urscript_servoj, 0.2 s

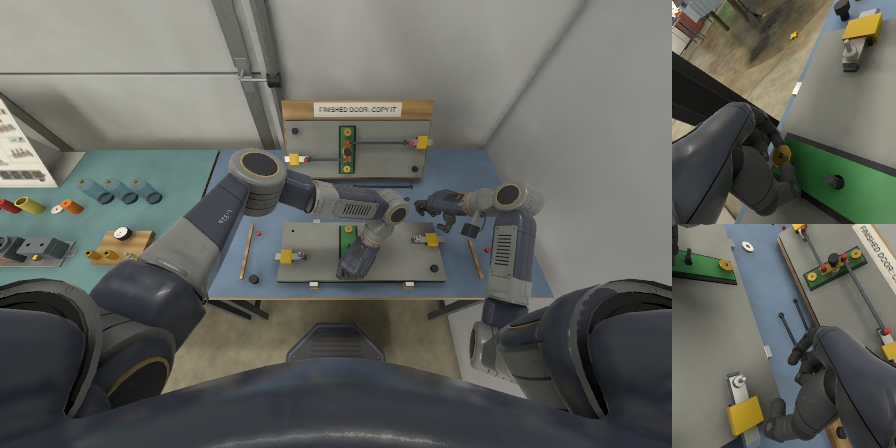R joints 69 23 -51 98 49 -90 -51, 442 -278 109, 0 0 -100, 71 70 0, 27, tips 16 18 107, 16 76 107, 7 44 74, -10 40 66, -21 39 59. L joints -18 72 -109 56 106 -95 -147, 322 -43 44, -1 1 -100, 76 -65 -1, 10, tips 18 -30 106, 18 -64 108, 6 -45 63, -10 -42 56, -22 -41 51. Torso joints 698. Base. Head 0 60. Camera 100 -3 693, 50 0 -87, 0 -100 0
servoj([1.2047, 0.4015, -0.8973, 1.7175, 0.8631, -1.5675, -0.8969]) # right
rq_move(182) # right
set_thumb([0.016, 0.018, 0.107]) # right
set_index([0.016, 0.076, 0.107]) # right
set_middle([0.007, 0.044, 0.074]) # right
set_ring([-0.010, 0.040, 0.066]) # right
set_little([-0.021, 0.039, 0.059]) # right
servoj([-0.3076, 1.2495, -1.9086, 0.9729, 1.8544, -1.6575, -2.5638]) # left
rq_move(229) # left
set_thumb([0.018, -0.030, 0.106]) # left
set_index([0.018, -0.064, 0.108]) # left
set_middle([0.006, -0.045, 0.063]) # left
set_ring([-0.010, -0.042, 0.056]) # left
set_little([-0.022, -0.041, 0.051]) # left
set_torso([0.698])
set_base([0.000, 0.000, 0.0000])
set_head([0.0008, 1.0488])

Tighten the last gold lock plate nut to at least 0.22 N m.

servoj([1.2037, 0.4026, -0.8971, 1.7195, 0.8634, -1.5689, -0.8942]) # right
rq_move(183) # right
set_thumb([0.015, 0.017, 0.106]) # right
servoj([-0.2573, 1.2506, -1.9021, 0.9896, 1.9066, -1.6128, -2.4525]) # left
rq_move(220) # left
set_thumb([0.018, -0.026, 0.107]) # left
set_index([0.018, -0.067, 0.108]) # left
set_ring([-0.011, -0.042, 0.057]) # left
set_little([-0.021, -0.041, 0.051]) # left
set_base([0.000, 0.000, -0.0001])
set_head([0.0021, 1.0468])
